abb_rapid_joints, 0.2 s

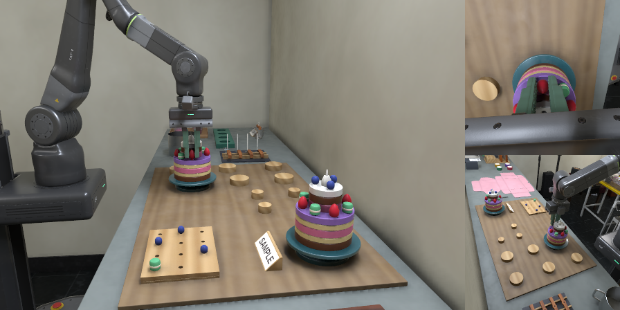R joints 18 29 93 0 58 -107, 461 -203 120, 0 0 -100, -100 3 0, 16. Torso joints 449. Base. Camera 423 -1140 357, 15 96 -25, 99 -16 0
MoveAbsJ [18.5,29.3,93.0,0.0,57.8,-106.8], vmax, fine, tool0;
g_MoveTo 15.7;
Set_torso [449.1];
Set_base [0.0,0.0,0.0];

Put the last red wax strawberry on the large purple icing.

MoveAbsJ [18.5,29.8,93.3,0.0,56.9,-106.8], vmax, fine, tool0;
g_MoveTo 9.8;
Set_base [0.0,0.2,0.0];
